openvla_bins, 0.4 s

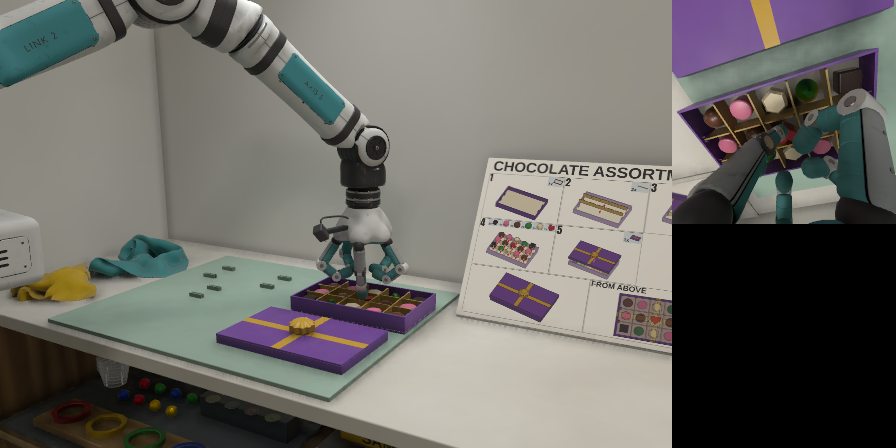R 48 114 1120, 1 98 22, 20 -21 96, 23, tips 0 -5 149, 26 -8 108, 16 22 108, -16 22 108, -26 -8 109. Base. Camera 401, -1 -98 -21

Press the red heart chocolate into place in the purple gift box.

128 120 128 128 128 128 32 128 133 125 128 128 128 128 128 128 128 128 128 128 128 128 128 128 128
